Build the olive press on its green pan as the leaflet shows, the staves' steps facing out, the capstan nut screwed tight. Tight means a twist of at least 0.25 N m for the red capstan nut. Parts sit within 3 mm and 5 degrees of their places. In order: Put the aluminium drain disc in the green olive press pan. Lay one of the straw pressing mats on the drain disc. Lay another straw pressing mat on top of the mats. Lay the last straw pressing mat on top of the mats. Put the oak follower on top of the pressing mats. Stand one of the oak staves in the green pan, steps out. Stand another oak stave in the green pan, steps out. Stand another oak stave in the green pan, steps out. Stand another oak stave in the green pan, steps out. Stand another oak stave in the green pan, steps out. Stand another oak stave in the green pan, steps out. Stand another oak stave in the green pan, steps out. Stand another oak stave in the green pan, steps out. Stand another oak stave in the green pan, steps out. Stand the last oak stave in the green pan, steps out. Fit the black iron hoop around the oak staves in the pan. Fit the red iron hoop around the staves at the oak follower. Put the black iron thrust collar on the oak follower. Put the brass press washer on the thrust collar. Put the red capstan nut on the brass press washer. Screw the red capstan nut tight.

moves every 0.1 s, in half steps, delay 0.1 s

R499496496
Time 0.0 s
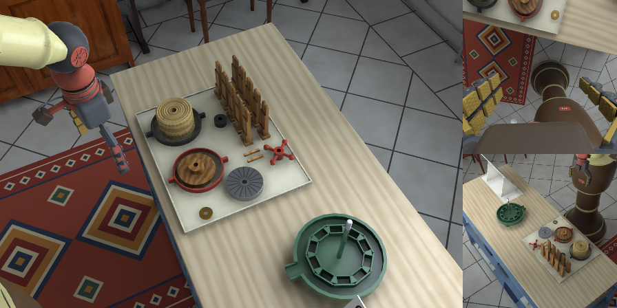C554 R422699402500600500562500421132e371568334

B502501500
B506503500
B512506500
R501500502 B519509500
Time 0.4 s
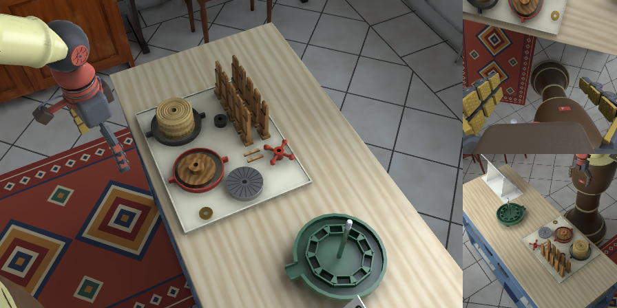C554 R424699405500600500562500421132e373568337

B525512500
B530515500
B534517500
B537519500
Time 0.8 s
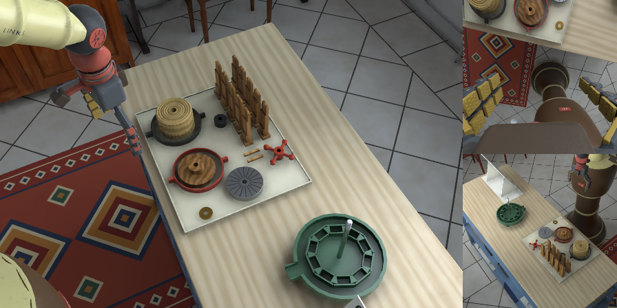C554 R429700417500600500562500421132e379568349

B539520500
B541521500
B542521500
B542521500
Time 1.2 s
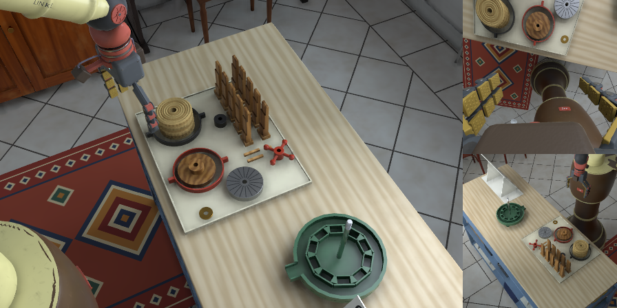C554 R438699431500600501562500421132e387568366

B540520501
B536519501
B532517500
B528514500
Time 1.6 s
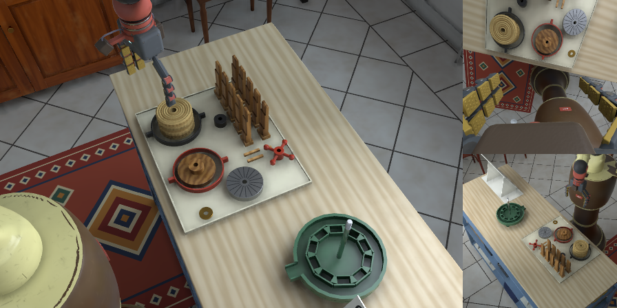C554 R444699449500600500562500421132e393568383

B523511500
B517508500
B510505500
hold
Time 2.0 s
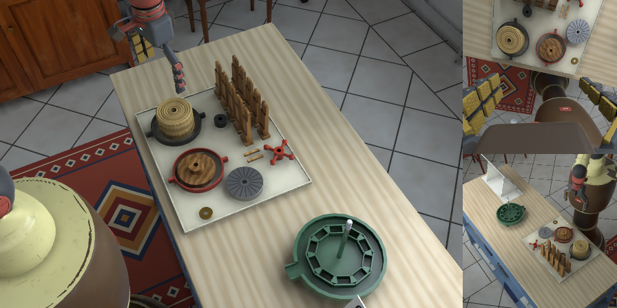C554 R448699457500600500562500421132e397568390

hold
hold
hold
hold
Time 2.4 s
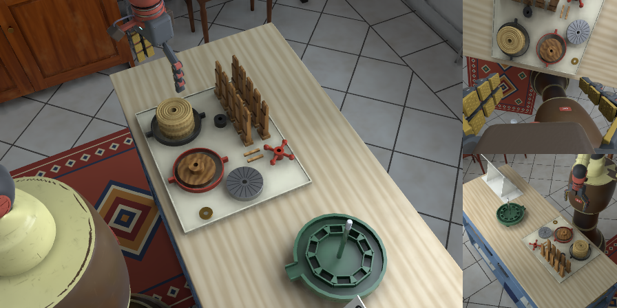C554 R447699456500600500562500421132e397568390

hold
hold
hold
R498502501
R506514498
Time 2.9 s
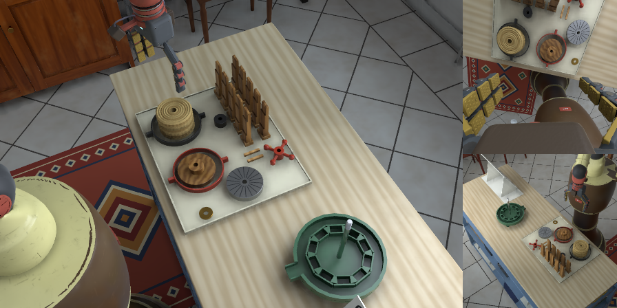C554 R448699456500600500562500421132e397568390

R517530493498500501486
R534552487498500504500
R545570482496500505500
R553582479493500507500
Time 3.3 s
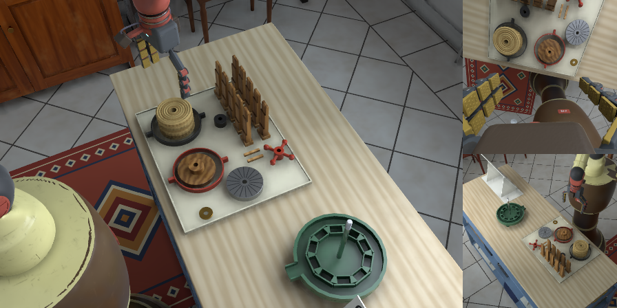C554 R452707454498600499562500421132e404572395

R555584478493500507500
R554588476493500507500
R554586476494500506500
R554586476494500506500
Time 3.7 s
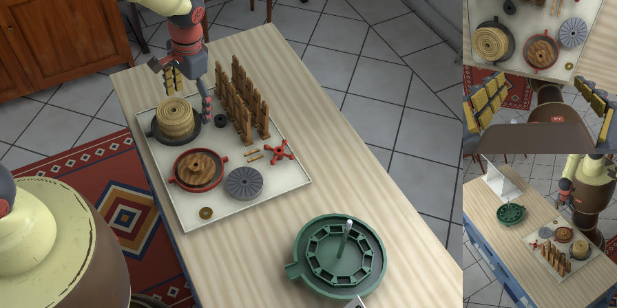C554 R464725449491599494562500421118e420582404

R554586473493500504500
R554588473493500504500
R554586476494500506500
R554586476494500506500
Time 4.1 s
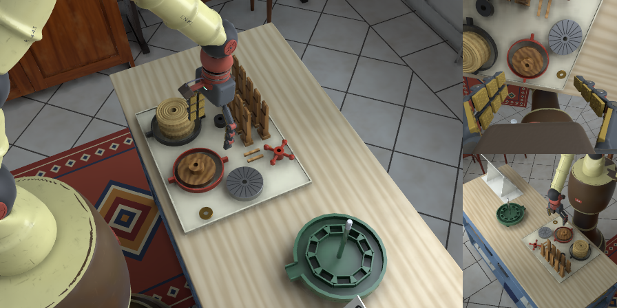C554 R476743443485598489562500421118e436596411

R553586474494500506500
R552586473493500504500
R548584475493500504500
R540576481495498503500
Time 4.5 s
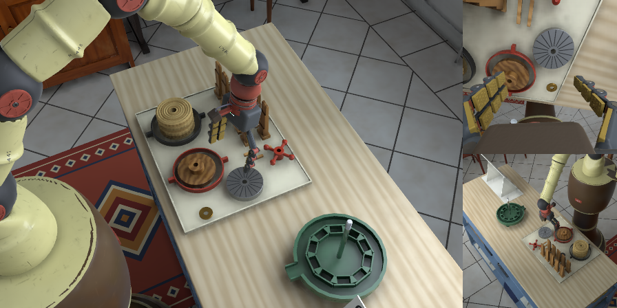C554 R487761438480597485561501421118e451613414

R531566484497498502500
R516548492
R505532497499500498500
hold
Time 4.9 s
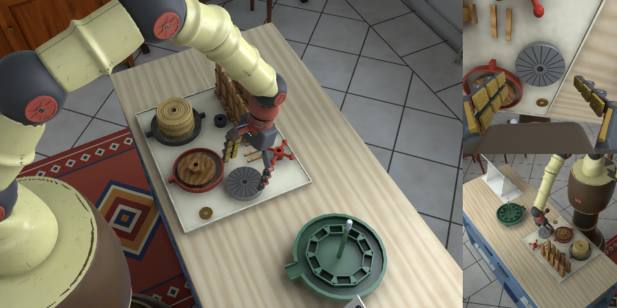C554 R493774435477596482562500422118e457623415

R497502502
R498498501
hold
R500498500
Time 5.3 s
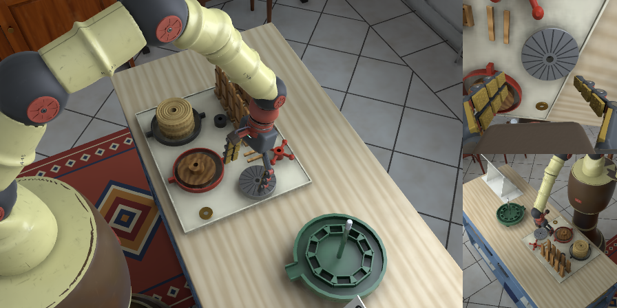C554 R493775435478596482562500422118e457623416

R506492501
R516484502
R533486502
R545494503
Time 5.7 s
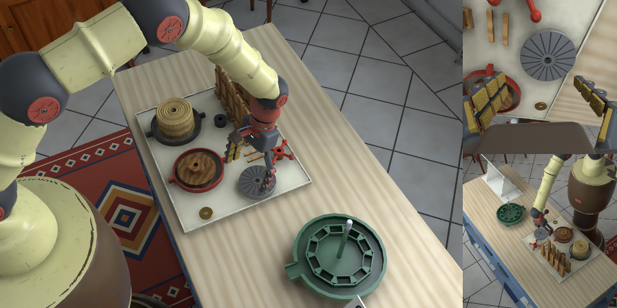C554 R496774435478596482562500422118e458623415

R536506503
R518512502
R503510501
hold
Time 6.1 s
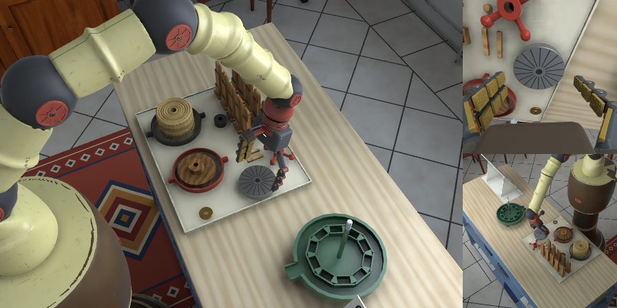C554 R502775435477596482562500422118e461627415

R496498501502500499500
hold
hold
hold
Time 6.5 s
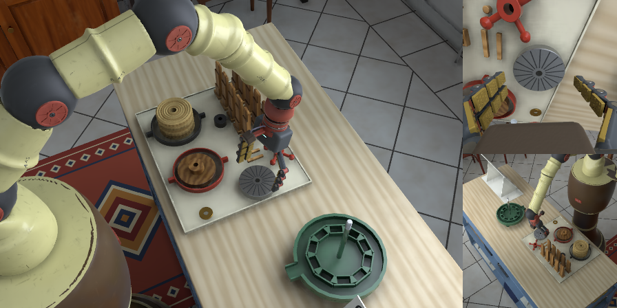C554 R502775435478596483562500422118e461627415

hold
R496496501
hold
hold
hold
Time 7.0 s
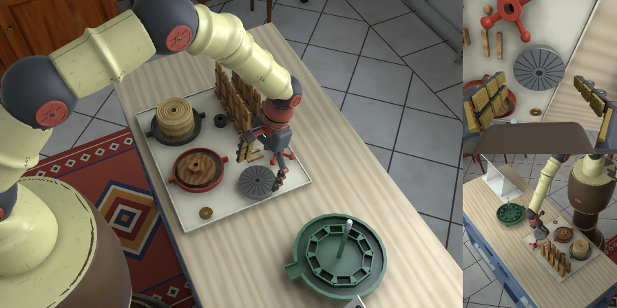C554 R502775436478596483562500422118e461627415

hold
R497514502
R495532503500500500474
R494538502
R497530499
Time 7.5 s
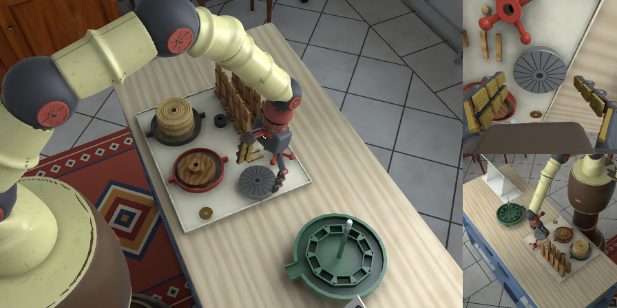C554 R502780436477596483562500422118e462631416

R497514499
hold
hold
R498498501
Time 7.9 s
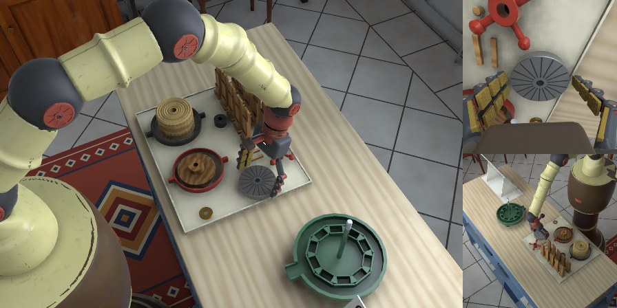C554 R502783436477596483562500422102e463632416

hold
hold
R500482500
R502460496
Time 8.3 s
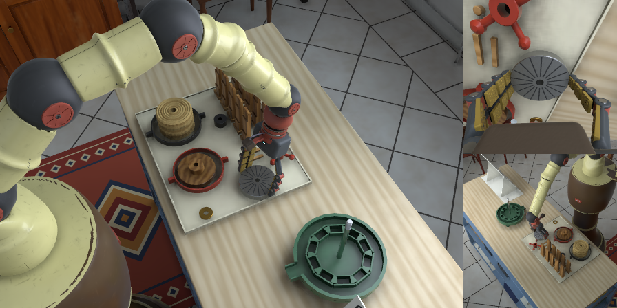C554 R502782436477596483562500422100e462632416

R518434483499502498500
R532416469
R548410456500504500500
R557412448
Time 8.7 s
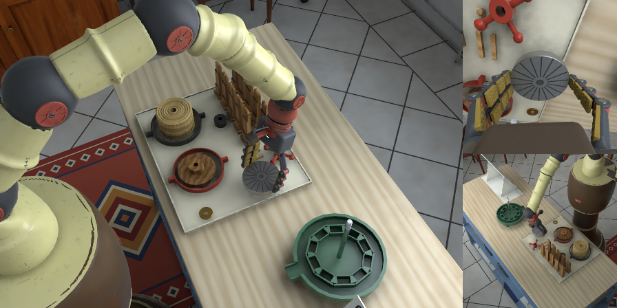C554 R507769431478596483561500421100e461622410

R562418445498504501500
R563420446498504501500
R562422445498504501500
R562422445499504498500
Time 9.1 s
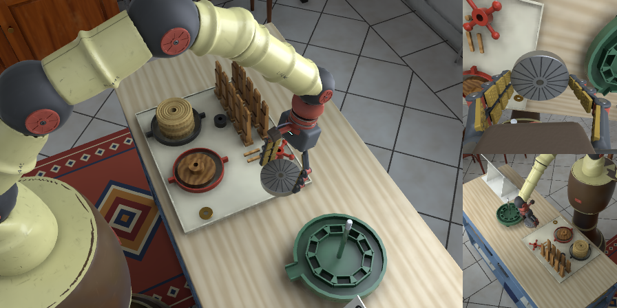C554 R520753420477596484559501419100e463616400

R560422443499504498500
R562422442499504498500
R562422442500504500500
R562424445
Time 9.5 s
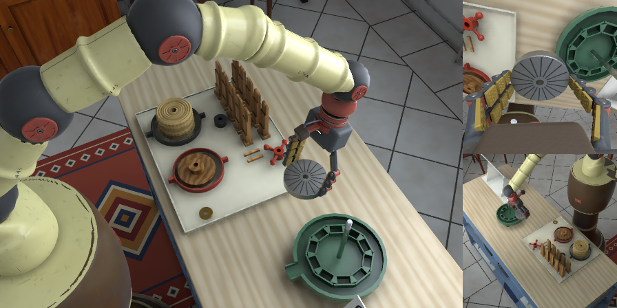C554 R533738408477596485557500418100e466613391

R554432452500502500500
R544442458497502499500
R531458470497502499500
R517470482
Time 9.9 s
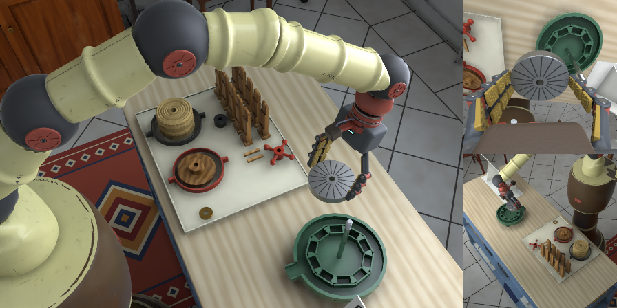C554 R544726398476596485555501417100e468613386

R504484492
hold
hold
hold
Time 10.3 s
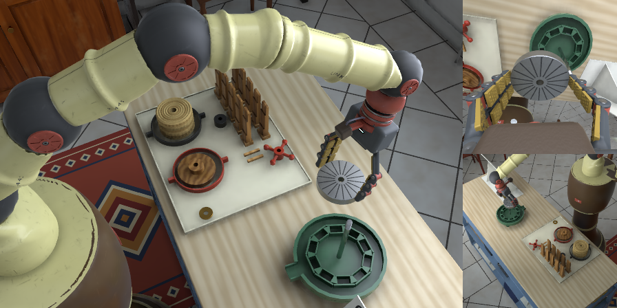C554 R546723396476596485555500416100e468613386

R501496480
R505496461
R506496441499500498500
R507498435
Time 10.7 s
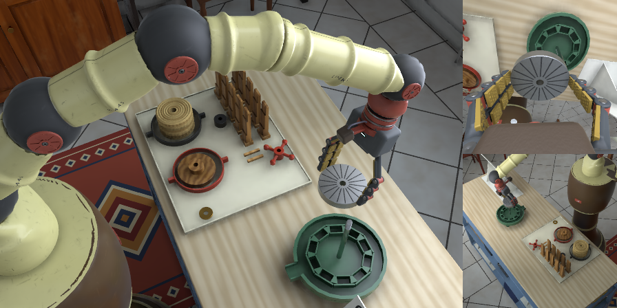C554 R548723389476596484555500416100e469613382

R507498438498500497500
R504498449
R502504463
R501510476
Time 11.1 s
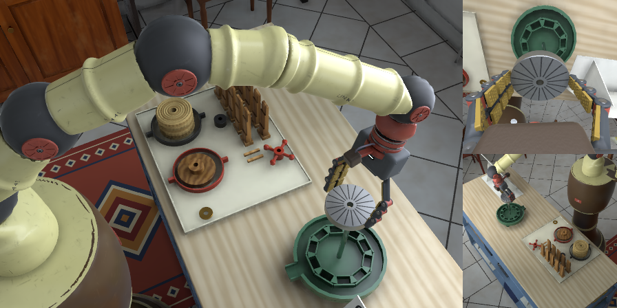C554 R549725378478596484555499416100e469612377

R499516488
R498516497
R496516501
R496514501
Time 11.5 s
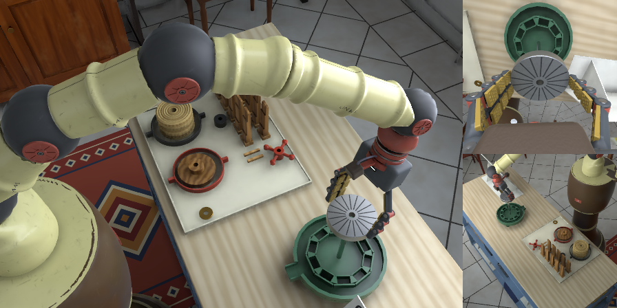C554 R550728377477596484555499416100e471615376

R496518501
R496528501
R497552499
R498572501
